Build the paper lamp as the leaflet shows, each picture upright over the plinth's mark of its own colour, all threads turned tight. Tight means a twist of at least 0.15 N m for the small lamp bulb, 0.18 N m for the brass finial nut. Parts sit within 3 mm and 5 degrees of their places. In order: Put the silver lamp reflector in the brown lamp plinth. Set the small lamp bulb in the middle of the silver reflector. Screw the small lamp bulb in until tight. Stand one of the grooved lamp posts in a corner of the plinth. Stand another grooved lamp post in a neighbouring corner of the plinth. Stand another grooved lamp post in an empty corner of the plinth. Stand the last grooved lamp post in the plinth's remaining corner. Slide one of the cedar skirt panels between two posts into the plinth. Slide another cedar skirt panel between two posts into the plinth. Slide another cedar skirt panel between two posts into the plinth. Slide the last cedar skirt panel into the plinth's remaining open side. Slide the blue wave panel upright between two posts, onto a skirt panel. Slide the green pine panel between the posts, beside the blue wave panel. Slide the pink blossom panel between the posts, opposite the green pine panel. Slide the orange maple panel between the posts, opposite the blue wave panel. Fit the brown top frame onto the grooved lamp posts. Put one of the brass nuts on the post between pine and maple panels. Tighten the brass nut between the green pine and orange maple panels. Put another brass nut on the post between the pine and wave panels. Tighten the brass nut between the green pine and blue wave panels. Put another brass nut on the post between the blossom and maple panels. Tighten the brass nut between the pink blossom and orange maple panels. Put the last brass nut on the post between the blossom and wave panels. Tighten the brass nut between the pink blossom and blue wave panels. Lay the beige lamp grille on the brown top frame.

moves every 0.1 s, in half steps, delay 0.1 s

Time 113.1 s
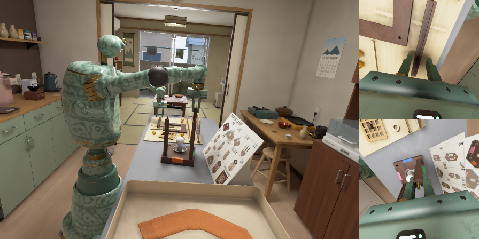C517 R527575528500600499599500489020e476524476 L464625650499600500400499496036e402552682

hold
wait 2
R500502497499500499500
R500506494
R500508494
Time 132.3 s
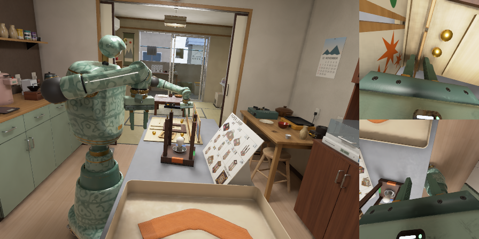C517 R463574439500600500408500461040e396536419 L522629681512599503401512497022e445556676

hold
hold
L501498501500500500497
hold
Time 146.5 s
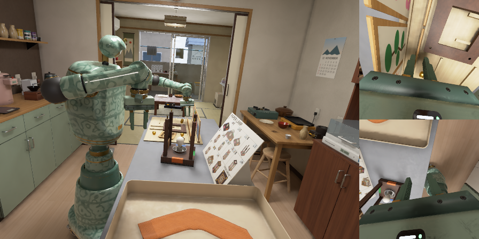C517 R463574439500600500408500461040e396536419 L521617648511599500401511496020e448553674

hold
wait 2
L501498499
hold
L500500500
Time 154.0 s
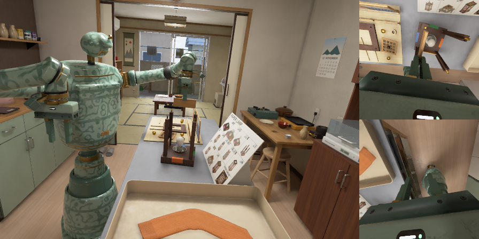C517 R408574397500600500400500495040e338536401 L511560531500600500490500400005e483528593

hold
L499504501
L499506501
L499508499
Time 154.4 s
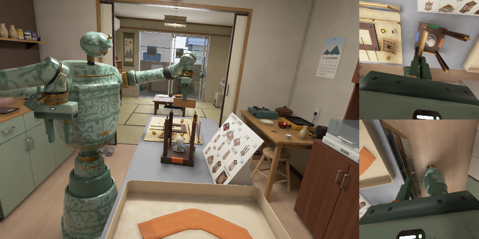C517 R408574396500600500400500495040e338536401 L510561530500600501490501400005e483529593

L497510497501500499500
L496510498
L497510500
L497510500
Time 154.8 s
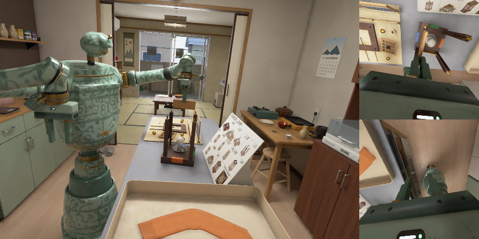C517 R408574396500600500400500495040e338536401 L510563530500600501490501400005e483530593

L499510499
L499510499
L500510500
L499510501
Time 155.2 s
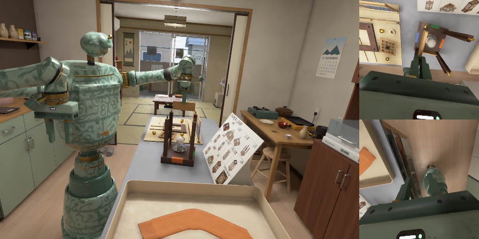C517 R408574396500600500400500495040e338536401 L510565530500600501490501400005e484531593

L499510501
L499510501
L500510500
L500510500
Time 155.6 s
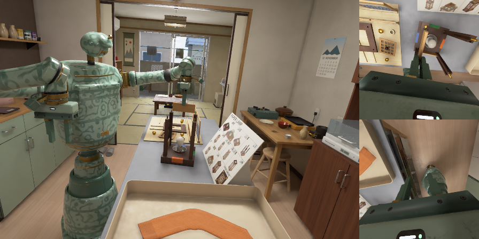C517 R408574396500600500400500495040e338536401 L510568530500600501491501400005e484533594

L497510500
L497510500
L499510501
L500510500
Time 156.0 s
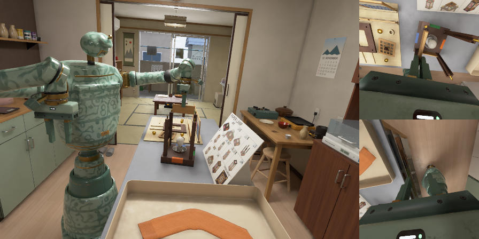C517 R408574396500600500400500495040e338536401 L509570530500600501490501400005e484534594

L500508500
L500504500501498499500
L499500501
L499498501500500500500
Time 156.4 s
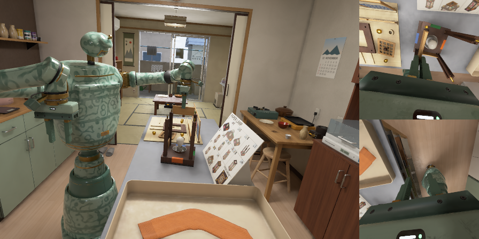C517 R408574396500600500400500495040e338536401 L510572530501600502491502400005e484536594

hold
hold
L500510500
L500524500
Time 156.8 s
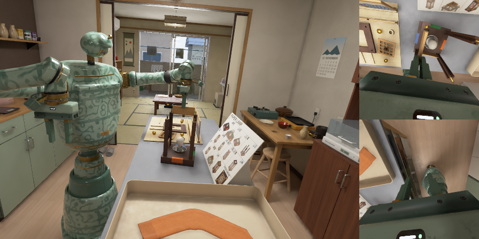C517 R408574396500600500400500495040e338536401 L510572530500600502491502400005e484535594

L499544501
L500562503
L501574501
L501578501
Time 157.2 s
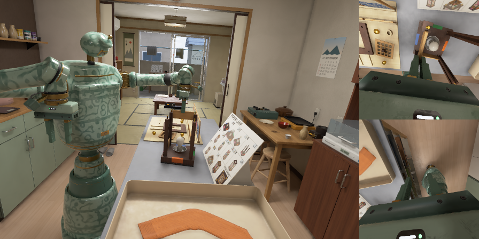C517 R408574396500600500400500495040e338536401 L510580530500600502491502400005e484541595

L500580500496500501500
L500578500493500501500
L499576501490500501500
L500570503489500500500
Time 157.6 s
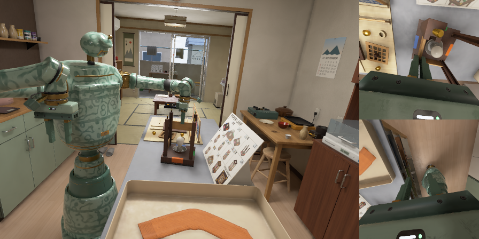C517 R408574396500600500400500495040e338536401 L510599530500600499491499400005e484554598

L499570501492500500500
L500566500494500500500e488548508
L500562500
L500554500
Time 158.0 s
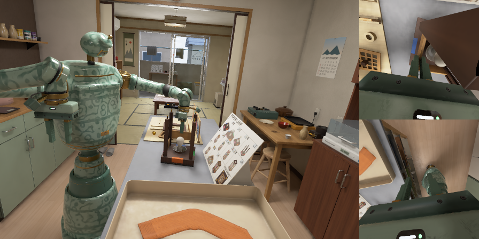C517 R408574397500600500400500495040e338535401 L510612530499600494491494401005e482561600

L499542499499500499500
L499530499
L500516500
L500510500
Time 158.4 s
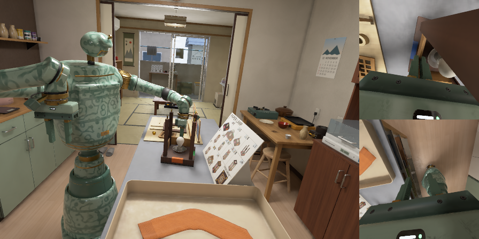C517 R408574397500600500400500495040e338535401 L510621530499600494490494401005e481566600

hold
hold
hold
L500500500
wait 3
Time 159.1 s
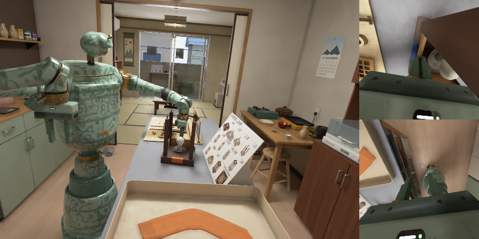C517 R408574397500600500400500495040e338535401 L510622530500600494490494401005e480567600

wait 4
L500500500500500500515
hold
hold
hold
L499498501
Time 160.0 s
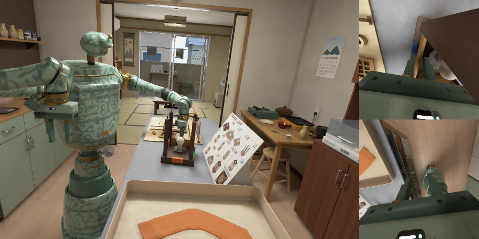C517 R408574396500600500400500495040e338535401 L510622530500600494490494401020e481567600

L500496500
L499490499
L499470499
L499446501
L499418501
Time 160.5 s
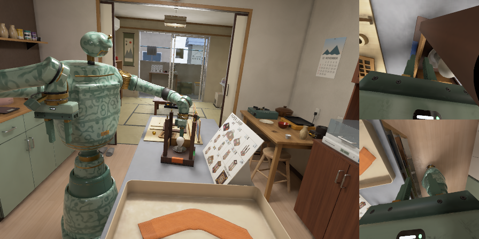C517 R408574396500600500400500495040e338535401 L510620530500600494490494401020e481566600

L497400500503500500500
L500388500506500500500
L499388501508498500500
L501394510508494500500
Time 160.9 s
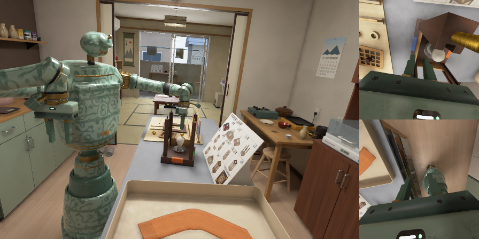C517 R408574396500600500400500495040e338535401 L510600530500600495491495401020e483555599

L504416524508486500500
L507456551507470499500
L511498578503456497500
L514530597500444497500
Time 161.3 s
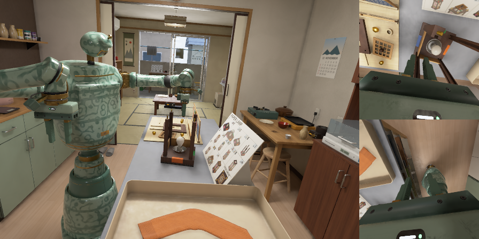C517 R408574396500600500400500495040e338535401 L511583535501600501502501400020e484544601

L517544608499438496500
L517550611497436494500
L515550612497434494500
L515550612497434497500
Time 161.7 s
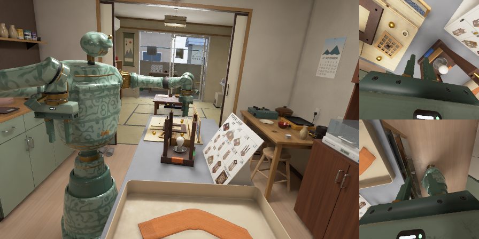C517 R408574397500600500400500495040e338535401 L514591557504600500544498410020e477550619

L515550612496434496500
L517550611496436496500
L515550609496436496500
L517550611496434496500
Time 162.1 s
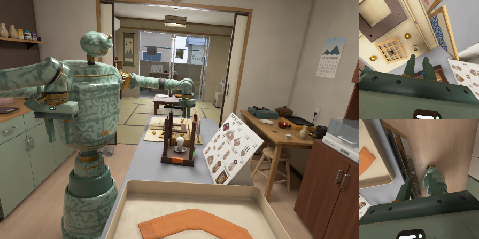C517 R408574397500600500400500495040e338535401 L517602580507600500580494440020e466553635

L517548608494436494500
L516546604493440496500
L513542595493446496500
L511530572496458496500
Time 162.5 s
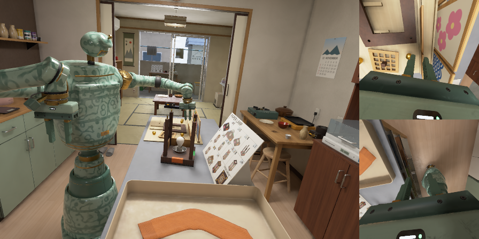C517 R408574397500600500400500495040e338535401 L521612602511599500598490482020e456551645

L507518545497474497500
L504508521499486499500
hold
L499500501
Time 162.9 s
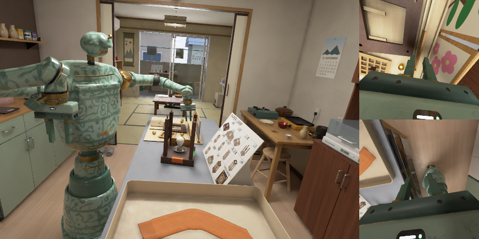C517 R408574397500600500400500495040e338535401 L523617614513599500599487504020e453549648

hold
L499502499
L500514497501502501500
L503530497
L507544499501502501500
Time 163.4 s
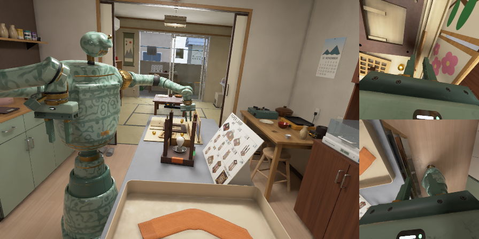C517 R408574397500600500400500495040e338535401 L522618614512599500599488504020e453550648

L509550497501502501500
L506542497
L501526499
L500512500
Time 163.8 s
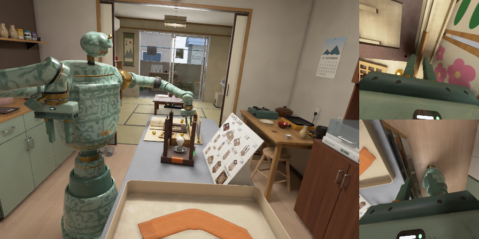C517 R408574397500600500400500495040e338535401 L524628613511599501599489503020e456554645

hold
hold
L500498500500500500486
hold
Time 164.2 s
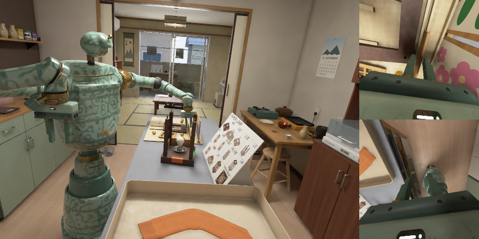C517 R408574397500600500400500495040e338535401 L524629613511599501599489503020e456555645

hold
hold
L499496501500502500497
L499494501
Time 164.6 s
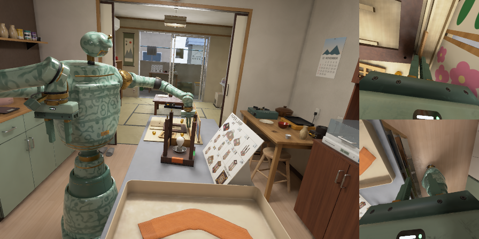C517 R408574397500600500400500495040e338535401 L524629613511599501599489503005e456555645

L499488501
L497480500500500497507
L496466501
L494454500
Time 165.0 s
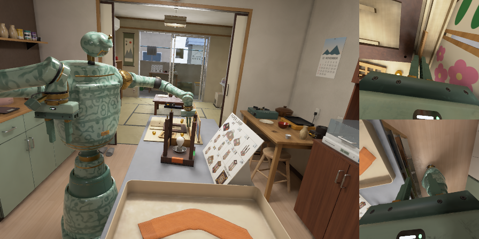C517 R409574397500600500400500495040e338535401 L524627613512599501599488502005e456554645

L494436494500502503500
L495416486500506503500
L491410464501516501500
L489410439504526502500
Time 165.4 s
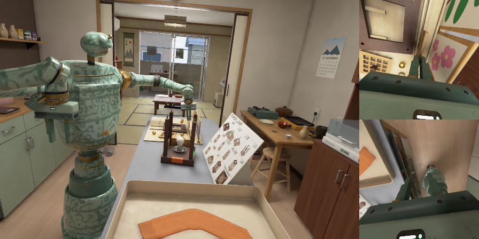C517 R408574397500600500400500495040e338535401 L523612611512599501599488499005e454550647

L487420413504536504500
L484426396504542504500
L485432391504546504500
L483432389504546504500
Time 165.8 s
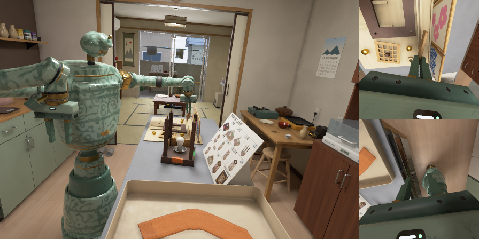C517 R408574396500600500400500495040e338535401 L520596593510600501596491474005e460551642

L483432389504546504500
L485430391503546503500
L483430392503546503500e549456429
L482432393503544503500e543442426
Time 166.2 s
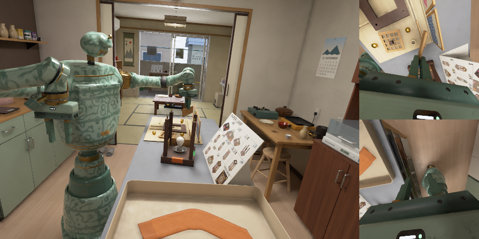C517 R408574396500600500400500495040e338535401 L517582569507600501582494443005e472549628

L484430393501544504500e537440420
L484432393500544503500e531440416
L485432391500544503500e524434409
L483436392501546501500
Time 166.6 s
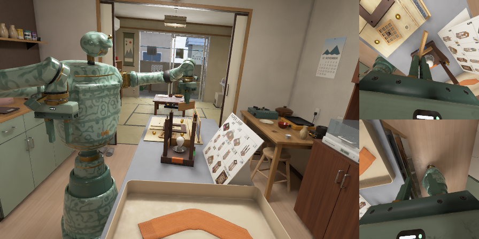C517 R408574396500600500400500495040e338535401 L514567547505600501560498420005e480537611

L482446388500548503500
L483458381500548503500
L483480378500550503500
L482500379499550501500
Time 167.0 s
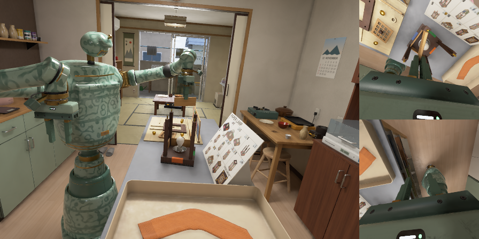C517 R408574396500600500400500495040e338535401 L511557523502600501529500404005e483525589

L483516384499548501500
L486526395499544501500
L489526422499532501500
L494520453497520500500
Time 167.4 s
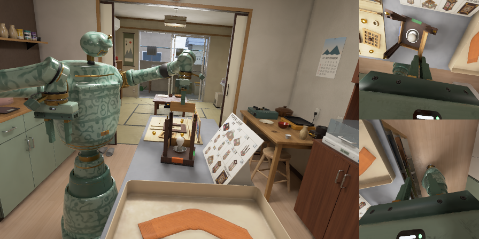C517 R408574396500600500400500495040e338535401 L507560500500600501496501400005e480523566

L498512480
L499506496497502500500
hold
hold
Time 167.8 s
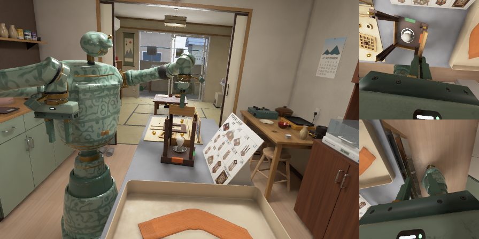C517 R408574397500600500400500495040e338535401 L507563495500600500490500400005e479525560

hold
L500502500
L500506500501500499500
L500508500
L499510501503500500500
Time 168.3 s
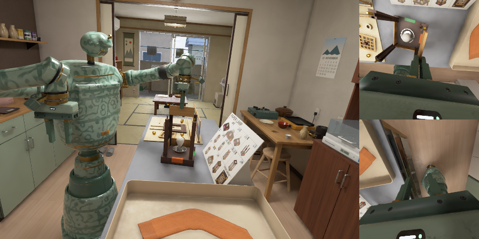C517 R408574396500600500400500495040e338535401 L507564495500600500490500400005e479525560

L499510501
L499512501
L500512500
L500510500
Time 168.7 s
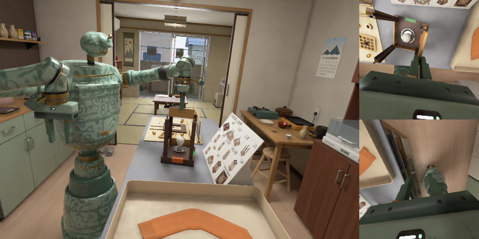C517 R408574396500600500400500495040e338535401 L507566495500600501490501400005e479526560

L499510501
L499510501
L499510501
L500510500
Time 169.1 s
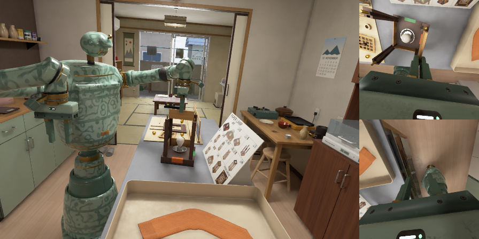C517 R408574396500600500400500495040e338535401 L507568495500600501490501400005e479528560

L500512500
L499512501
L499510501
L499506501
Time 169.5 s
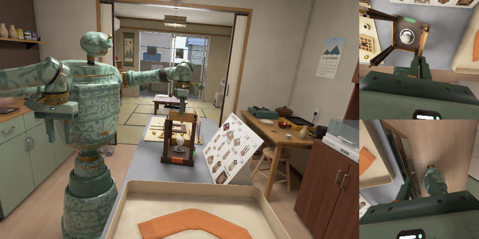C517 R408574396500600500400500495040e338535401 L507571495500600501490501400005e480529561

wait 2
L500500500
hold
L499502501
L499510501
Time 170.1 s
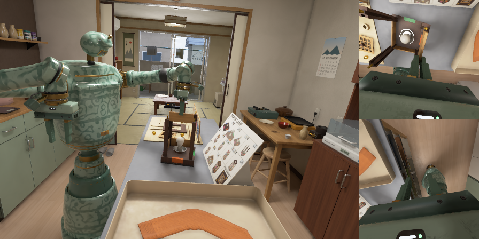C517 R408574396500600500400500495040e338535401 L507572495500600501490501400005e480530561

L499522501
L500544500499498499500
L500562500
L499574501
